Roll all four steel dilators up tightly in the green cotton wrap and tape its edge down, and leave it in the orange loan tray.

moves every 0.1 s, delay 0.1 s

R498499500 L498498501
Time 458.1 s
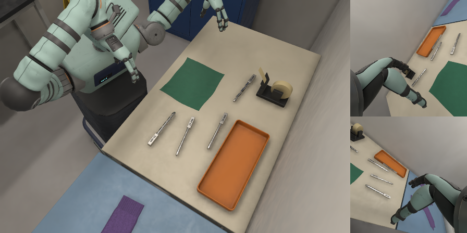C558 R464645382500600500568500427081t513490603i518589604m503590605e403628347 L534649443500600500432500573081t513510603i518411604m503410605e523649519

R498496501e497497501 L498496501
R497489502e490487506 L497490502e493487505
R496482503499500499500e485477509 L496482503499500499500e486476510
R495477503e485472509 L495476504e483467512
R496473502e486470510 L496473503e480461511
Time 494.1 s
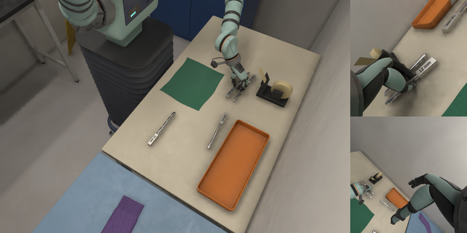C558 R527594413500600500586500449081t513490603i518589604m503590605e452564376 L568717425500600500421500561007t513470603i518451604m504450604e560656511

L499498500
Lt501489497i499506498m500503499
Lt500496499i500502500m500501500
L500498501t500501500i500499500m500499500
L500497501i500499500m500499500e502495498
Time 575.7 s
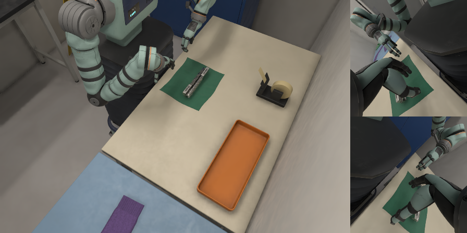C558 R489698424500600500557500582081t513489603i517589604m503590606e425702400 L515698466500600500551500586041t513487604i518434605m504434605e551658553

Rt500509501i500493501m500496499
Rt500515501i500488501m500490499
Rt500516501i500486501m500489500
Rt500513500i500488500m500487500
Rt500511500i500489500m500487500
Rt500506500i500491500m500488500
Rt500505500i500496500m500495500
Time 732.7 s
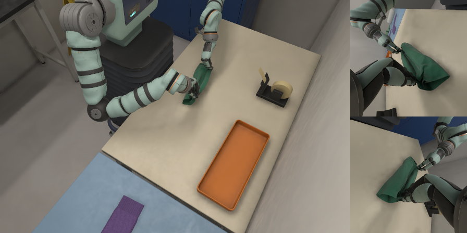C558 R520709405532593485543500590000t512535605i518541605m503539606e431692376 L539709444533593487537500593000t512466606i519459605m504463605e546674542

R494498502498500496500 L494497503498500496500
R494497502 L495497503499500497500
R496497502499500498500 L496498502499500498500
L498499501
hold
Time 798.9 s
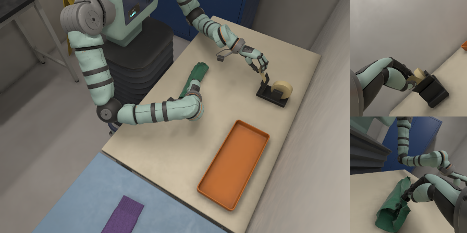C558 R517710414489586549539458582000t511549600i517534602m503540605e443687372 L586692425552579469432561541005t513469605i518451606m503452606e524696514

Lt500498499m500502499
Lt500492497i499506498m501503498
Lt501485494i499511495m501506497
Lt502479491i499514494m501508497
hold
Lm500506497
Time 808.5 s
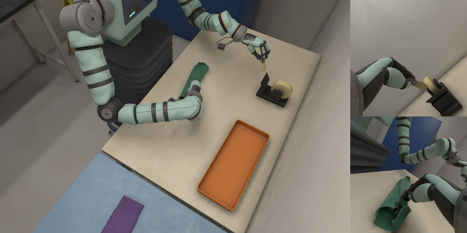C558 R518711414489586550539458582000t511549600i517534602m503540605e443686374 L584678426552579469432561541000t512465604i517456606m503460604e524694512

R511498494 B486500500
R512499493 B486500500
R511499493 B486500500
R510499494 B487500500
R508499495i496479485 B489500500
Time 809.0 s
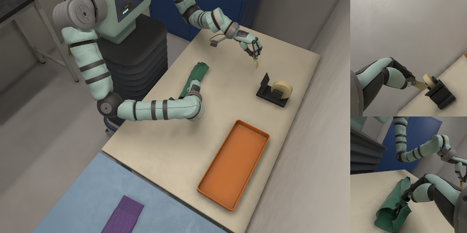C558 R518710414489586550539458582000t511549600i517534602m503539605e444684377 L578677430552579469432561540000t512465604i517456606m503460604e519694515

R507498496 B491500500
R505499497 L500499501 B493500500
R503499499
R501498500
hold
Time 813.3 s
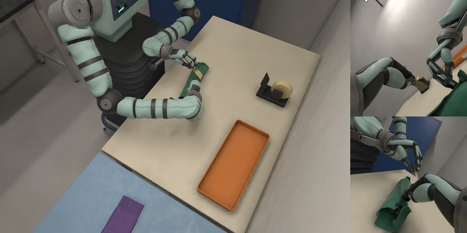C558 R517710414489586549539458582000t511549600i517534602m503539605e444682379 L519694429575557466448582524000t512465604i517456606m503460604e518691511

L500499501
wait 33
Ri496479485
L499501501
L497510502
L495516502499501500500
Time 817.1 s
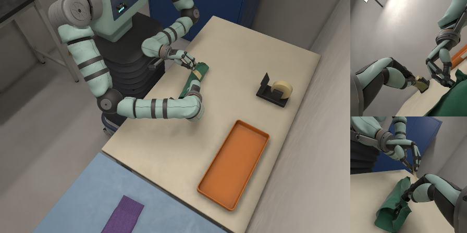C558 R518710414489586549539458582000t511549600i517534602m503539605e444682379 L519695429575557466448582524000t512464604i517456606m503460604e516692511

L495517502
L495515503
L496513503
L496511502
L496509502e498501499
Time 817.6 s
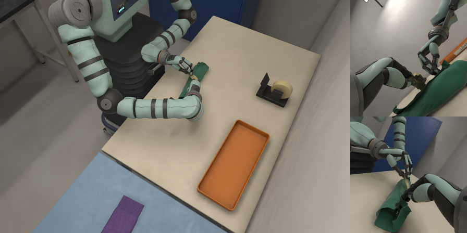C558 R518710414489586549539458582000t511549600i517534602m503539605e444682379 L517704430575557465448582524000t512464604i517456606m503460604e513694513

L496507503
L495506503
L495505503
L495505503
L495504503
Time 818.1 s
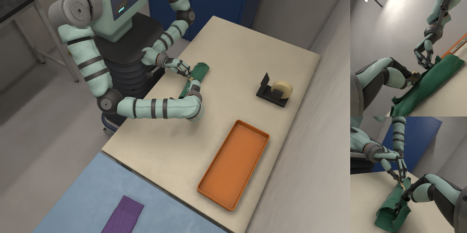C558 R518710414489586549539458582000t511549600i517534602m503539605e444682379 L514709431574557465448582524000t512464604i517456606m503460604e511695513

hold
hold
hold
hold
hold
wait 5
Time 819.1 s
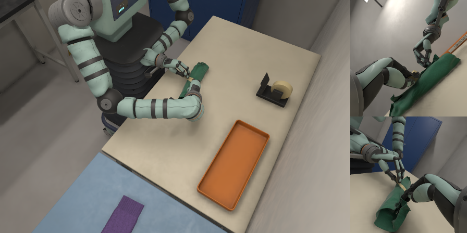C558 R518710414489586549539458582000t511549600i517534602m503539605e444682379 L513710431574557465448582524000t512464604i517456606m503460604e510696514

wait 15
Ri496479485
hold
hold
hold
hold
hold
hold
hold
hold
hold
hold
Lt503483493i499512495m501503498
Lt502493497i500504498m500497500
Lt501506500i500493500m500489501
Lt500512500i500488500m500486501
Lt500514500i500488499m500486501
Lt500510500i500493499m500493500
Lt500504500i500498500m500498500
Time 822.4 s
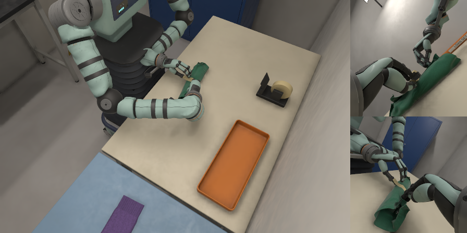C558 R518710414489586549539458582000t511549600i517534602m503539605e444682379 L513710431574557465448582524016t513474604i518446605m504445605e510696514

hold
L497498502
L492495505
L490492506501500501500t500499500
L492491505502500504500
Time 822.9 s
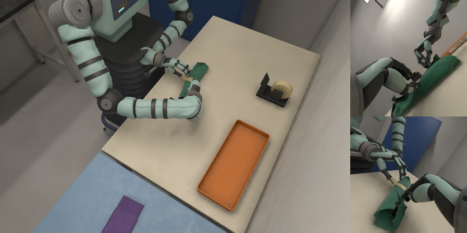C558 R518710414489586550539458582000t511549600i517534602m503539605e444682379 L511709432574557465448582524019t513477604i518445605m504445605e510696514

L495492503503500506500
L498493502503500508500t500500501
L499493501504500509500e501499499
L500493500505500509500e501499498
L500493500505500510500e499500499
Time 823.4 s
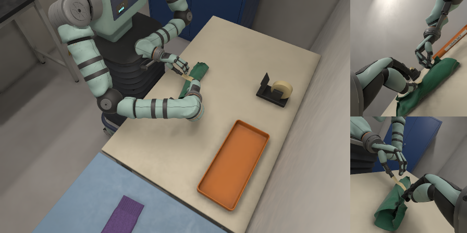C558 R518710414489586549539458582000t511549600i517534602m503539605e444682379 L509706433565569470437572529018t513476605i518445605m504445605e509697515

L501493501504500510500e498501499
L501494501504500510500t500500499e497501499
L502494500505500510500e496501498
L503494499505500510500e496501497
L504496499505500510500e496501497
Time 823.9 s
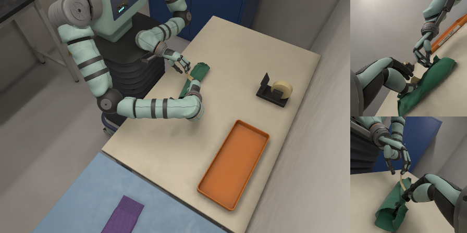C558 R518710414489586549539458582000t511549600i517534602m503539605e444682379 L510703433548585477423553536018t513476604i518445605m504445605e507698514

L505497499505500511500e496501497
L507497498505500511500e496500496
L508498497505500511500e497500494
L509500497506500512500e498499493
L511500496506500512500
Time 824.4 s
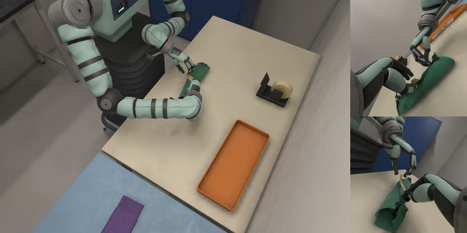C558 R518710414489586549539458582000t511549600i517534602m503539605e444682379 L513703432530594486414534539018t513476604i518445605m504445605e505698513

L511500496505500511500
Ri496479485 L510500496505500511500
L510500496505500512500
L510500497505500511500
L509500497505500509500
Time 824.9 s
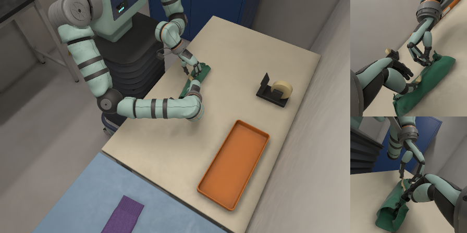C558 R518710414489586549539458582000t511549600i517534602m503539605e444682379 L518704429508600496410509542018t513476604i518445605m504445605e502698508

L506500498503500506500
L503499500501500503500
hold
hold
hold
hold
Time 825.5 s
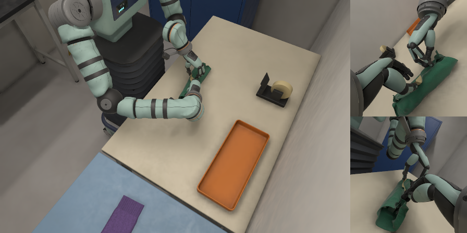C558 R517710414489586549539458582000t511549600i517534602m503539605e444682379 L521705429500600500409500542018t513476604i518445605m504445605e501697504

hold
hold
hold
hold
hold
hold
hold
hold
hold
hold
hold
hold
hold
hold
hold
hold
hold
hold
hold
hold
hold
hold
hold
hold
hold
hold
hold
hold
hold
Ri496479485
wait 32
L499502502502499504500t500504500i500496500m500496500e499499497
L498505502505499508500t500510500i500491500m500491500e499498494
L497506502505500509500t500515500i500486500m500486500e501497494
L497505502505500510500e502498495
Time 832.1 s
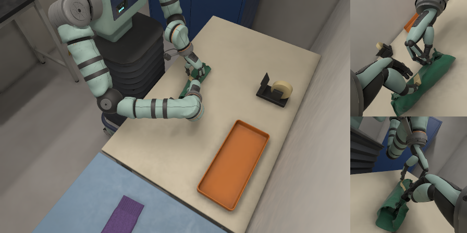C558 R517710414489586549539458582000t511549600i517534602m503539605e444682379 L520707429492600504409491541029t513481604i518440605m503440605e501697503

L496504503504500510500e499498494
L496502503503500508500t500503500e497499495
Ri496479485 L495500504502500504500e499499498
L494499504e501500500
L493498504e501500501
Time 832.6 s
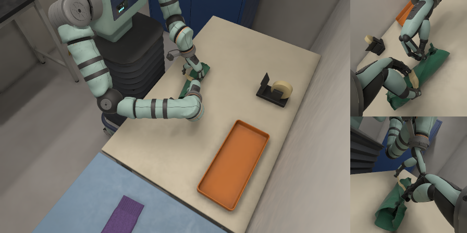C558 R518710414489586549539458582000t511549600i517534602m503539605e444682379 L517709430479597510411476540048t513491604i518431605m503431605e500696501

L493498504e501500501
L495497504e502500501
L496498503e503500501
Le502499500
hold
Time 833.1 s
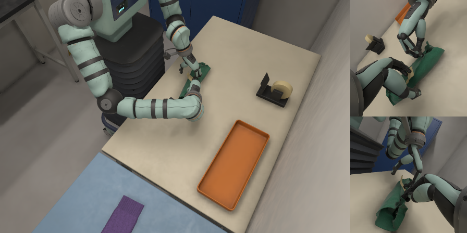C558 R518710414489586549539458582000t511549600i517534602m503539605e444682379 L514708432479597510411477540048t513491604i518431605m503431605e500696502

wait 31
Ri496479485
hold
hold
hold
hold
L499492502t500493500i500506500m500506500e500499496
L499486501t500488500i500511500m500511500e498498493
L500484500499500498500t500487500i500512500m500512500e501497494
L501484500498500495500t500489500i500513500m500512500e508495497
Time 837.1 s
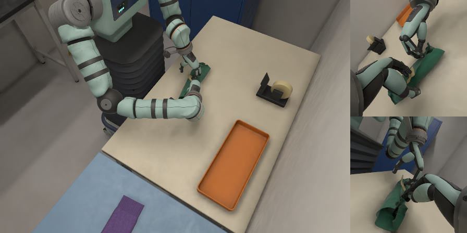C558 R518710414489586549539458582000t511549600i517534602m503539605e444682379 L514705432479597510411477540034t513484604i518438606m503437605e499696500

L504487500497500493500t500491500i500506500m500505500e519494501
L507490499496500492500t500498500i500505500m500505500e526492504
L510495498496500492500t500498500m500503500e530490507
L511499496496500492500i500503500m500501500
L509503497496500493500t501493498i500506498m500503499
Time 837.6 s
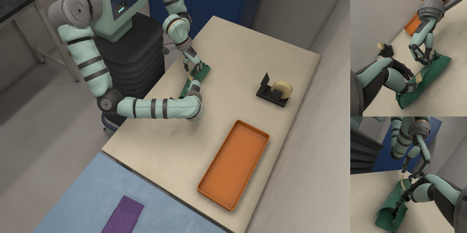C558 R518710414489586549539458582000t511549600i517534602m503539605e444682379 L519700430493600504409492541015t513475604i518447606m504447605e512691502

L506507498497500495500t500499500i500501500m500501500
L503510500t500494498i500504498m500503499
L501511501499500499500t499501501i500497501m500500501
L499511501
L498510502i500497501m500499500
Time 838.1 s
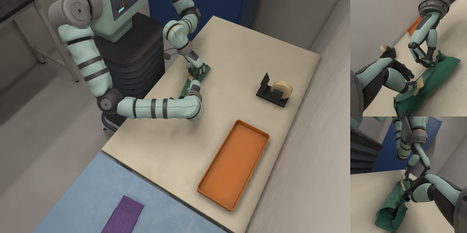C558 R518710414489586549539458582000t511549600i517534602m503539605e444682379 L521705429500600500409500541008t513471603i518452604m504449605e518689506

L498509502e505498503
L498507502e505498502
L498505502e503498501
L498503501
L499501501
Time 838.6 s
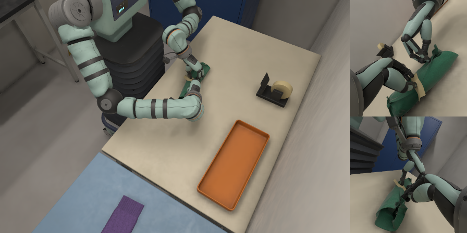C558 R518710414489586549539458582000t511549600i517534602m503539605e444682379 L521711429500600500409500541012t512473604i518449605m504448605e519689508

hold
Lt501500500
hold
hold
Lt500501500
hold
hold
hold
hold
hold
hold
hold
hold
hold
hold
Ri496479485
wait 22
L499499501499500497500t500505500i500494500m500495500
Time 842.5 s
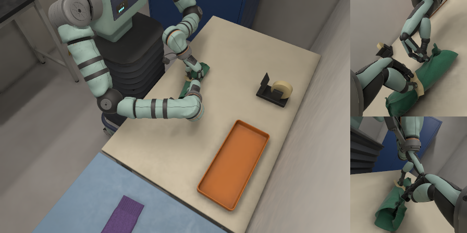C558 R518710414489586549539458582000t511549600i517534602m503539605e444682379 L521711429500600500409500541013t513473604i518449605m504448605e520689508

L499499502497500493500t500511500i500489500m500489500
L498500503496500492500t500517500i500484500m500484500
L497500502496500492500t500519500i500482500m500482500
L497500502496500492500i500486500m500486500
L498501502497500494500m500492500
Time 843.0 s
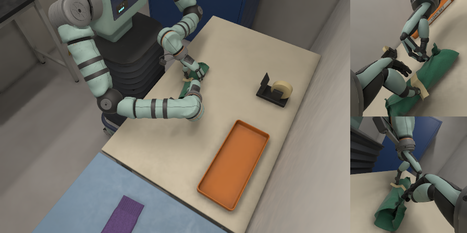C558 R518710414489586549539458582000t511549600i517534602m503539605e444682379 L520712430514599494410516541052t513493605i518428606m503429605e520689510

L498501502498500496500
L498501501499500497500
L499502501
L500502501
L500501501
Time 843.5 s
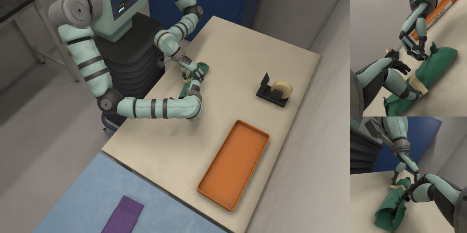C558 R518710414489586549539458582000t511549600i517534602m503539605e444682379 L520713430519598492411520540058t512496604i518425605m503426605e520689510

L500501501
L500501500500500501500
L501501500500500502500
L502501500501500503500
L502501500502500504500
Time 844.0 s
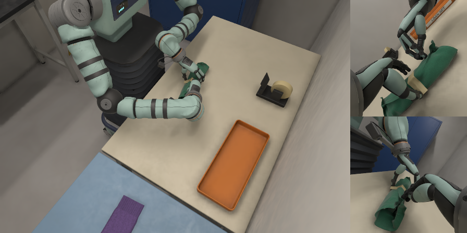C558 R518710414489586549539458582000t511549600i517534602m503539605e444682379 L520714429517598492410518540058t512496604i518425605m503426605e521689511

Ri496479485 L502501500502500504500e504496497
L501500500502500504500
hold
hold
hold
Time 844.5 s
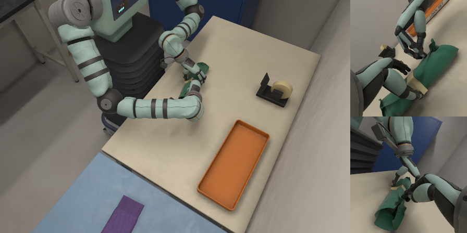C558 R518710414489586549539458582000t511549600i517534602m503539605e444682379 L521715429511599496409511541058t512496604i518425605m503426605e522688510

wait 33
L499500500501500502500t500496500i500503500m500503500
Ri496479485 L499501499502500505500t500491500i500508500m500509500
L498501500t500488500i500511500m500512500
L497499501t500488500i500511500m500512500
L498498502t500489500i500511500m500510500
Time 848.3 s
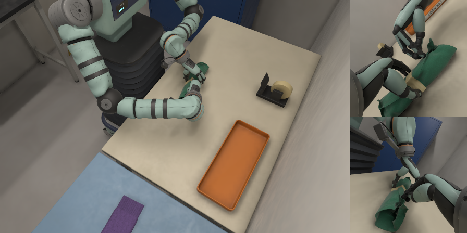C558 R518710414489586549539458582000t511549600i517534602m503539605e444682379 L521716429506600497409507541046t512491605i518432606m503433605e521688509

L498499502t501490500i500506500m500505500
Lt500502500i500506500m500506500
Lt501496499i500505499m500503499
Lt501491498i500508498m500505498
Lt501486498i499509498m500506499
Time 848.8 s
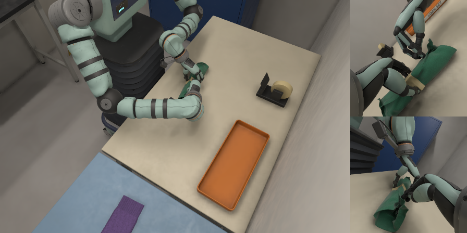C558 R517710414489586549539458582000t511549600i517534602m503539605e444682379 L520715429506600497409507541035t512487605i518440606m503439606e521689509

Lm500505499
hold
Lt501492499i500505499
Lt501493499m500503500
hold
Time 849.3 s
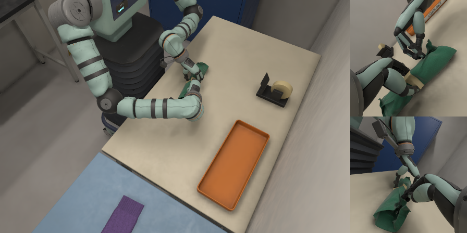C558 R517710414489586549539458582000t511549600i517534602m503539605e444682379 L520715429506600497409507541029t512484605i518443605m503441605e521689509

hold
Lt501492499
Lt501491499i500506499m500504500
Lt501489498i500507498
Lt501488498m500505499
Li499508498
Lt501491498i499505499m500504499
Lt501492499
hold
Li500505499
Lt501490498
Lt501489498i500506499
Lt502488498i500507498m500505499
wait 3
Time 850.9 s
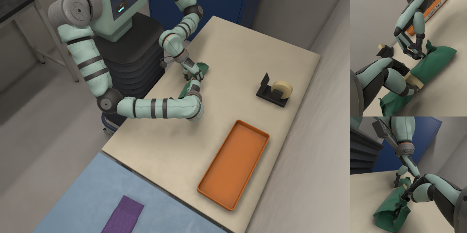C558 R517710414489586549539458582000t511549600i517534602m503539605e444682379 L520715429507600497409507541028t512483604i518444605m503442605e521689509

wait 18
L500500502i500506499m500504499
L499497503t501493499i500501500m500501500
L499493502501500502500t500501500i500494501m500495501
L500488501502500504500t500506501i500491501m500492501
L501484501502500504500t500508500i500491500e498499494
L500483501502500504500t500505500i500495500e498499493
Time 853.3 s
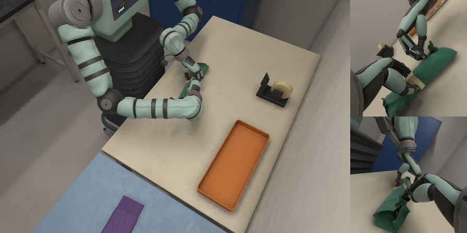C558 R518710414489586549539458582000t511549600i517534602m503539605e444682379 L520712430502600499409503541031t513483605i518439606m503438605e519689508

L500489501t500502500
hold
L500498501
hold
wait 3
L499496500t500496500i500504500m500504500
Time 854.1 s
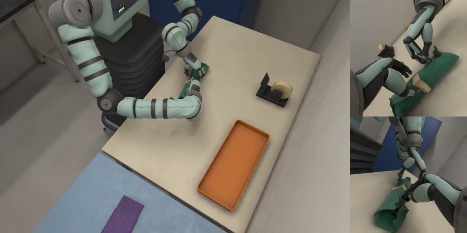C558 R518710414489586549539458582000t511549600i517534602m503539605e444682379 L520708430500600500409499541037t513486605i518436606m503436605e519689507

L500493500t500490500i500510500m500509500
L500494501t500489500i500511500m500510500
L500496501t501488498i499507499m500504499
Lt500499500i500503500m500502500
L499499501t500497500i500503500m500504500
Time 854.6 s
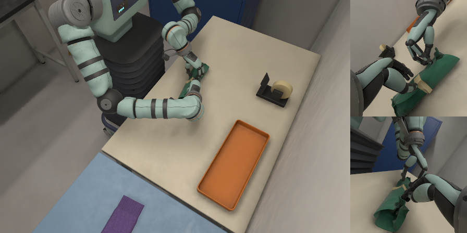C558 R518710414489586549539458582000t511549600i517534602m503539605e444682379 L520706429500600500409499541016t513474604i517446605m503445605e518689506

L499502501
L499504501t501492498i500507498m500503499
L500504501t502477491i499516494m501508497
L500505501t499500500i500499500m500501500
L499505501t499506502i500495502m500499501
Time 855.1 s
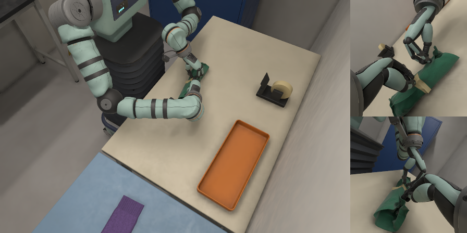C558 R518710414489586549539458582000t511549600i517534602m503539605e444682379 L520708429500600500409499541000t514463601i517456603m504451604e518689507

L499504501
L500503501
L500503502
L499502501
L499501501
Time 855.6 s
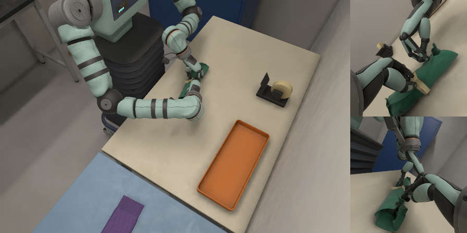C558 R518710414489586549539458582000t511549600i517534602m503539605e444682379 L520711429500600500409499541011t513473604i518449606m503449605e519689508

hold
hold
L500499501
hold
Lt500499500
hold
Li500500499
hold
hold
hold
Li500500501
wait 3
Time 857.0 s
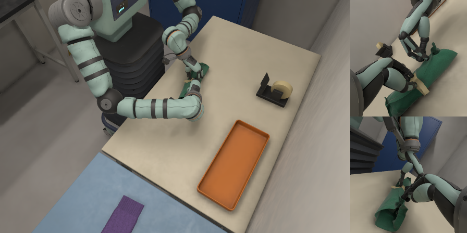C558 R518710414489586549539458582000t511549600i517534602m503539605e444682379 L520712429500600500409499541011t513473605i518449606m503449605e519689508

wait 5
Li500500499
hold
hold
Lt501499499
Li500500501
hold
Lt500499500
hold
hold
hold
Li500500499
hold
hold
hold
Li500500501
hold
hold
hold
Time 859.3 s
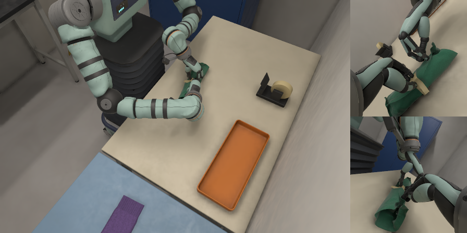C558 R518710414489586549539458582000t511549600i517534602m503539605e444682379 L520712429500600500409499541011t513473604i518449606m503449605e519689508

L499500501
hold
L500500501
Li500500499
Lt500499501
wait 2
Lt500498500
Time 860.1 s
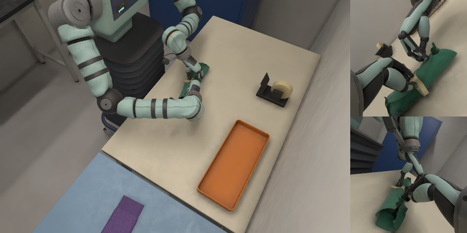C558 R517710414489586549539458582000t511549600i517534602m503539605e444682379 L520712429500600500409500541011t513473605i518449605m503449605e519689508

hold
Lt500500499i500498500m500498500
L499497499499500497500t500507499i500492501m500492500
L498495498497500495500t500514498i500484500m500484499
L497495500496500493500t500521498i500483500m500482499
L496497502496500492500t500518500i500484500m500484500e503498502
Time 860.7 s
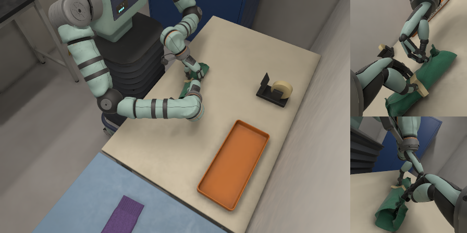C558 R518710414489586550539458582000t511549600i517534602m503539605e444682379 L520711429505600498409505541029t513481604i518439605m503439605e519689508

L496500502497500493500e504498502
L497501502497500494500t500505501i500495500e503499502
L497501502498500495500t500501500m500499500
L498502502499500497500
L499503502
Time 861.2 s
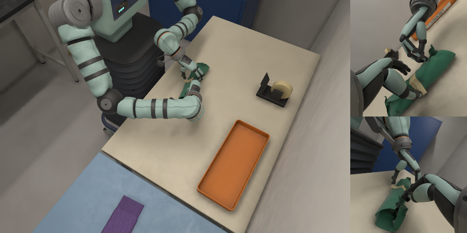C558 R518710414489586549539458582000t511549600i517534602m503539605e444682379 L519712429517598493411518541056t513495604i518426605m503426605e520689509

L499503501
L500503501500500501500
L500504501500500502500
L501504500502500504500
L502504499503500506500
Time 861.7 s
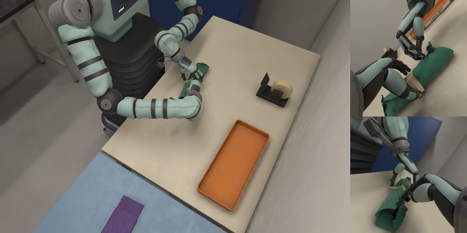C558 R518710414489586549539458582000t511549600i517534602m503539605e444682379 L519714429515599493410516541056t513495604i518426605m503426605e520689510

L503503499502500506500
L503503500502500506500e505496498
L502502500503500506500
L501501500503500506500
hold
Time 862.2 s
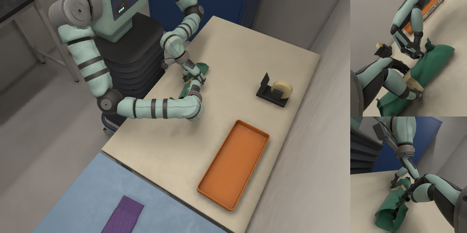C558 R518710414489586549539458582000t511549600i517534602m503539605e444682379 L520717429503600499409503541056t513495604i518426605m503426605e521688509

L500500501
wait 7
Lt500499501
hold
hold
hold
hold
hold
Lt500499499
hold
hold
Lt500498500
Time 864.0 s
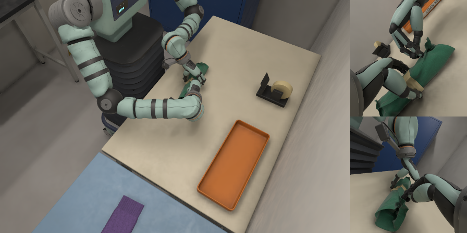C558 R518710414489586549539458582000t511549600i517534602m503539605e444682379 L520717429501600499409501541056t513495604i518426605m503426605e521688509

Lt500494500i500505500m500505500
L499499501501500501500t500489500i500511500m500511500
L499500501501500502500t500487500i500512500m500512500
Lt500488500i500512500m500512500
L499499502t500496500i500505500m500505500
Lt500497500i500502500m500501500
